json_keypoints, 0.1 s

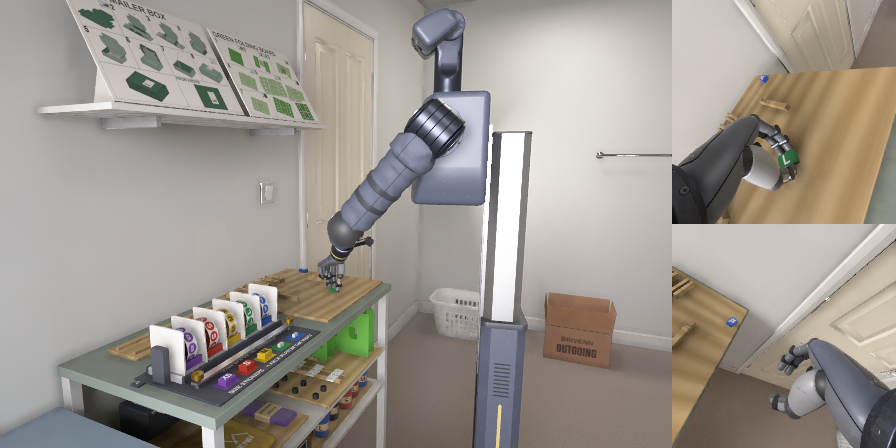R 384 -521 193, 0 0 -100, 92 -40 0, 35, tips 15 21 124, 23 71 125, 6 72 125, -10 40 66, -21 39 60. L 414 -227 25, 0 0 -100, -68 73 0, 20, tips 15 -28 124, 24 -62 125, 6 -63 125, -10 -40 66, -22 -40 59. Base. Camera 26 1241 492, 25 -96 -16, -97 -25 0
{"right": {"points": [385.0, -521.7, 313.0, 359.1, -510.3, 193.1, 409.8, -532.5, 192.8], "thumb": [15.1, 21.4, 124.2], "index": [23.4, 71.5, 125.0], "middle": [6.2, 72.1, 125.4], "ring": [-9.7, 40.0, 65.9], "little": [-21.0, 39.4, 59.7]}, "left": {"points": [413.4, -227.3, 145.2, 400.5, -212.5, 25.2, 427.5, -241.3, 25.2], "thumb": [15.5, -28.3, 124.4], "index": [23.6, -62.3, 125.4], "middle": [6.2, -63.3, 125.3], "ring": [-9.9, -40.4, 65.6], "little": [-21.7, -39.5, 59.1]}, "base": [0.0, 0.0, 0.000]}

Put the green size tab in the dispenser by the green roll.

{"right": {"points": [385.0, -521.6, 312.9, 359.1, -510.2, 193.1, 409.9, -532.5, 192.8], "thumb": [15.3, 21.4, 124.3], "middle": [6.2, 72.6, 125.4], "ring": [-9.7, 40.1, 65.2], "little": [-20.8, 39.5, 59.8]}, "left": {"points": [413.8, -226.2, 146.0, 406.0, -216.8, 26.0, 422.8, -234.7, 26.0], "thumb": [15.5, -32.2, 123.4], "index": [23.6, -61.3, 124.4], "middle": [6.2, -62.3, 124.3], "ring": [-9.9, -40.4, 65.7], "little": [-21.5, -39.5, 59.2]}}
